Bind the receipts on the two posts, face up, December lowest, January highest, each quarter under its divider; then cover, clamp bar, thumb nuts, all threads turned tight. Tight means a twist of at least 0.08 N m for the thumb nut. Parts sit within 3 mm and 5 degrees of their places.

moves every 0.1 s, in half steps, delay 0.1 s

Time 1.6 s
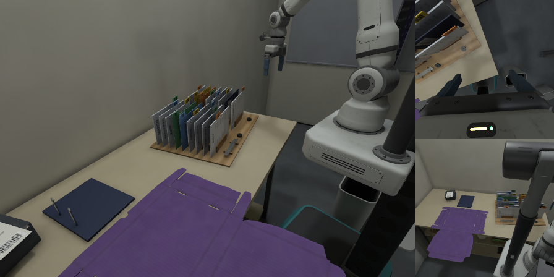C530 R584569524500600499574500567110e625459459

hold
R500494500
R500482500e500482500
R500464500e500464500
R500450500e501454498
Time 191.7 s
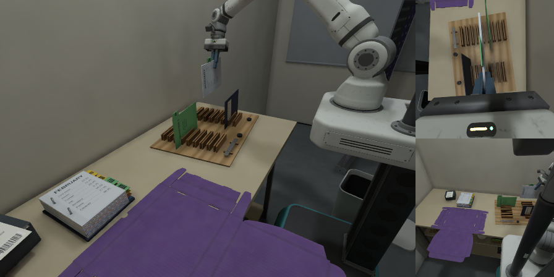C530 R509560522485591461411505546003e580469487

R440490405486526483500
R442496402485526484500
R442498402485524484500
R441500403485524484500
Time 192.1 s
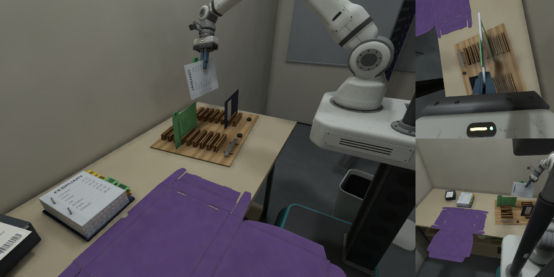C530 R497557502489589455423521560003e573469479

R441500403485526484500
R441500403483526486500
R439500402482526487500
R439502402479526487500
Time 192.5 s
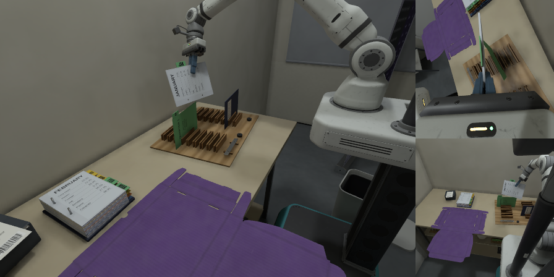C530 R485557482491585448438536570003e566471472

R438504404479526487500
R439504402481526489500
R439506402479526490500
R438506404478526492500
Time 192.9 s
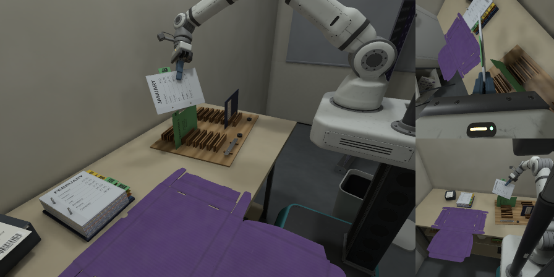C530 R472558462488578439456551574003e559476465

R438508406478526492500
R437508405480526493500
R438510404478526494500
R437510405477526496500
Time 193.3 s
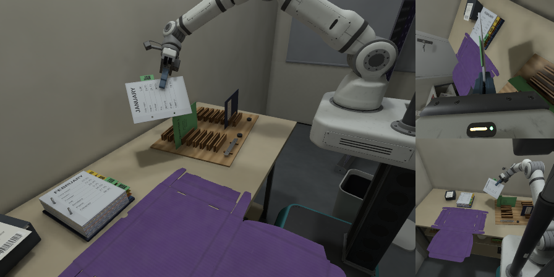C530 R460560442481570431474564572003e553482458

R437514408477526496500
R437516408479526497500
R438516406477526499500
R438518406477526499500
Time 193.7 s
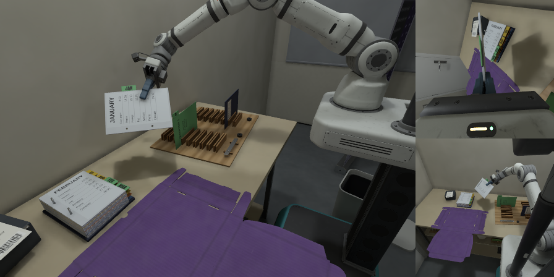C530 R447563422470560426489575565003e547488450

R436520409479526500500
R434522411480526501500
R437524411479526503500
R439528412478526504500
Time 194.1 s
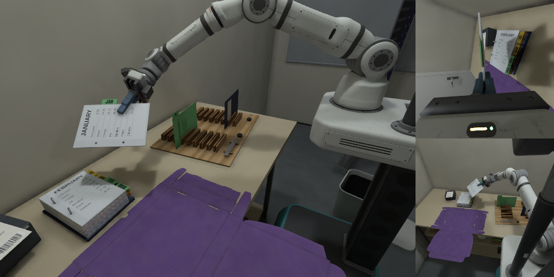C530 R434567402457549424501584554003e542497441

R440534416478526504500
R444550427476526506500
R450566438475528507500
R461582453475530507500
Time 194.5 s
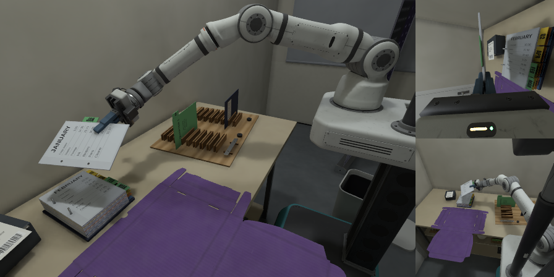C530 R422575385443536426508592538003e537510431

R469592468477530509500
R480596483481528510500
R487594494484524510500
R492574501486518509500
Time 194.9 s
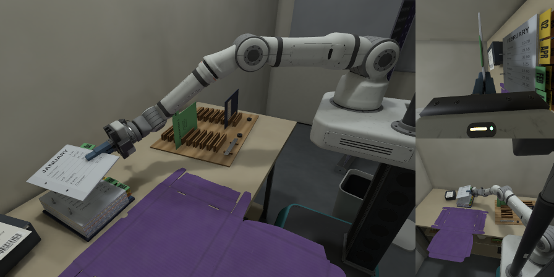C530 R415593376427521434509597521003e535529424

R497552503491514508500
R499528504495508503500
R500514503
R499504502499502502500
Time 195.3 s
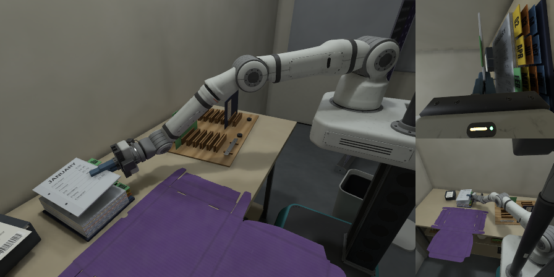C530 R414605376420513441507599513003e535542421

hold
hold
hold
hold
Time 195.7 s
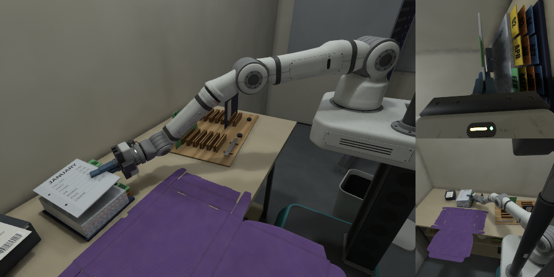C530 R414606376420513442507599512003e536543421

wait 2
R502502501
R503506500
R501508498
R500508500
R500508500
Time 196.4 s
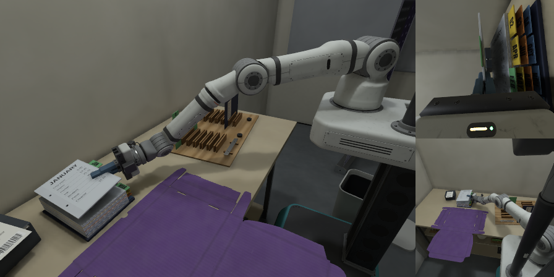C530 R414607376420513442507599512003e536544421

R502510501
R500512500
R500512500
hold
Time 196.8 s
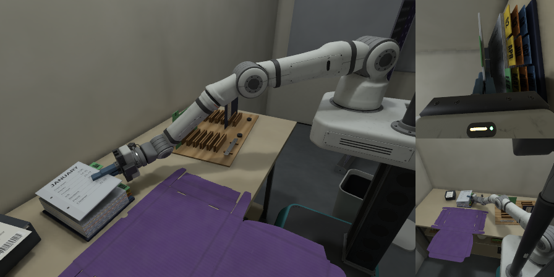C530 R414609376420513441507599512003e536547421

hold
hold
R501502498507500495500
R500504497514500493514
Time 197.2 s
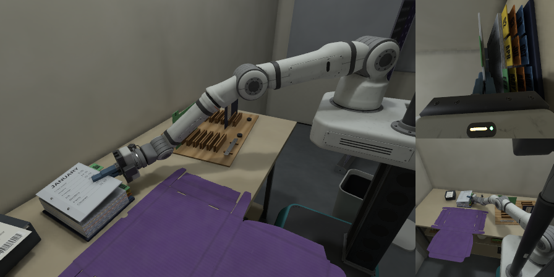C530 R414610377420513441507599512003e536548421

hold
R500500500504500498500
hold
R506500502
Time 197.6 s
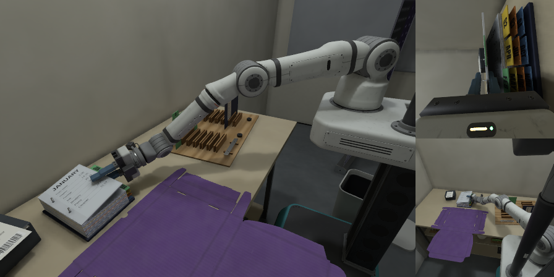C530 R414611376420519442510598518017e536545421

R533500510
R563498523
R587496531
R596498533
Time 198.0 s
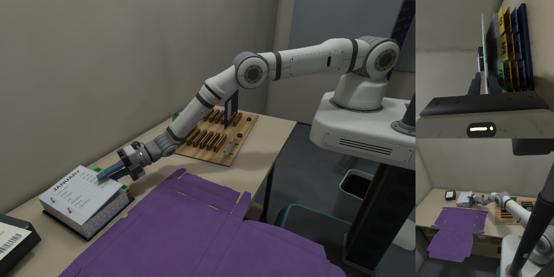C530 R420611378420519443510598518017e535536421

R578496526
R549488516500498500500
R524466505509490502500
R511440502517482504500
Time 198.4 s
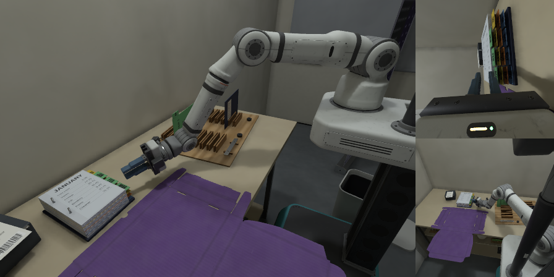C530 R436609384420519443510598518017e536522424

R509424508525476508500
R512426516527474508500
R519440533529474509500
R526454549529472509500
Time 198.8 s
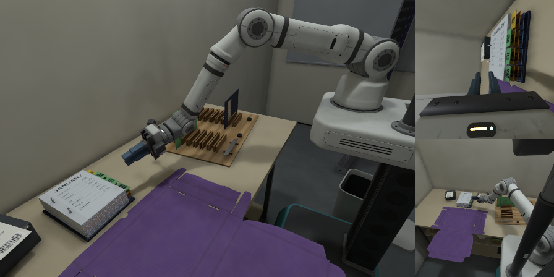C530 R439596386428524435501594534017e538508428

R531464559527472508500
R531468562527472508500
R531472562529472509500
R533476563529472509500
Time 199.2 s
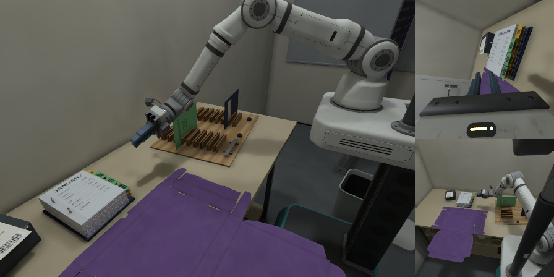C530 R444588397440534428487585551017e541498438

R533478563527474508500
R533480563527474508500
R533482566529472509500
R532484567529472509500
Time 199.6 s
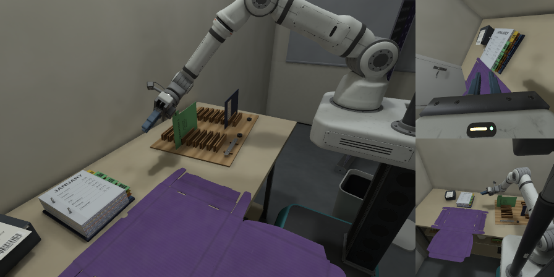C530 R451583410451545425470572563017e545491446

R533488569527474508500
R533488566527474508500
R534490567529472509500
R533492569529472509500
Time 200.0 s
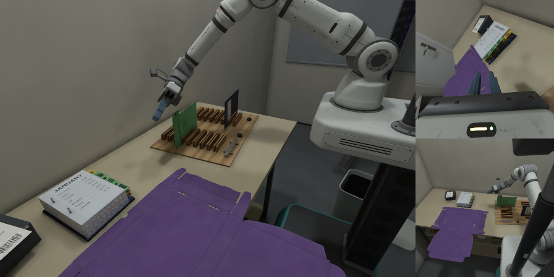C530 R458580424462557427453556568017e549486453

R533494571529474509500
R533496571527474508500
R533496571529474507500
R533500574530474508500
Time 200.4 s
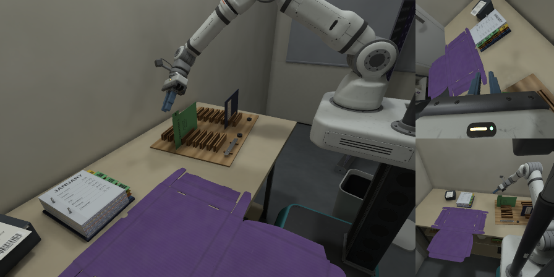C530 R464579439471569433436538567017e553482458

R533500574529472509500
R535500576529472509500
R534502577527474508500
R534506577527474508500
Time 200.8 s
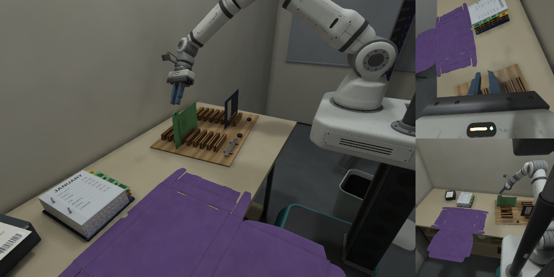C530 R471579455479580443422520559017e556479462

R532508576527474508500
R530510569527476508500
R522518551522482506500
R514526533514486505500
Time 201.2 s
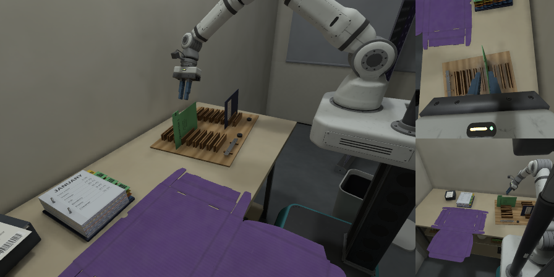C530 R478580470482588456411505546017e559476466

R507520517509492502500
hold
hold
hold
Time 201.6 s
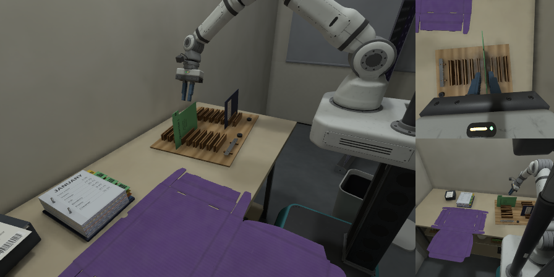C530 R479584475483591461408500540017e559477467

R501526498
R503552500
R501568498
R500566500
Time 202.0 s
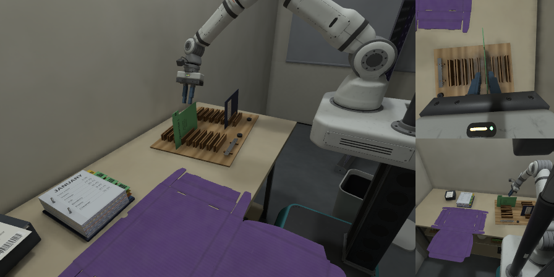C530 R480589475483591461408500540017e558479468

R501558498
R503544500
R500522500
R500506500
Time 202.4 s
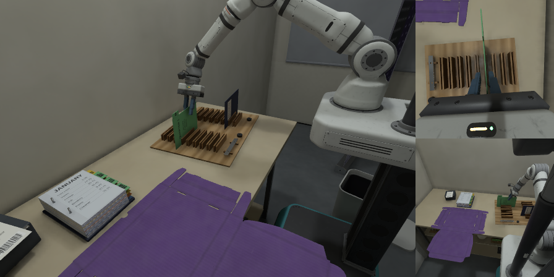C530 R480601475483591461408500540017e554486470

hold
R500500500500500500483
hold
hold
